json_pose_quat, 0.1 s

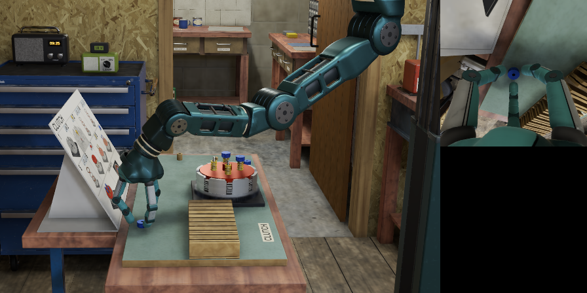R 632 296 40, 0 0 -100, -100 -4 0, 33, tips 0 -25 153, 22 13 153, -21 12 153. Base. Camera 440 1655 597, 1 -96 -27, -100 -2 2
{"arm": {"position": [0.632, 0.296, 0.040], "rotation": [0.000, 0.723, -0.691, 0.001], "gripper": 0.033, "thumb": [0.000, -0.025, 0.153], "index": [0.022, 0.013, 0.153], "middle": [-0.021, 0.012, 0.153]}, "base": [0.000, 0.000, 0.000]}

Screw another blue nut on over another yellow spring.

{"arm": {"position": [0.631, 0.295, 0.032], "rotation": [-0.001, 0.722, -0.691, 0.001], "gripper": 0.022, "thumb": [0.000, -0.019, 0.153], "index": [0.017, 0.010, 0.153], "middle": [-0.017, 0.009, 0.153]}}
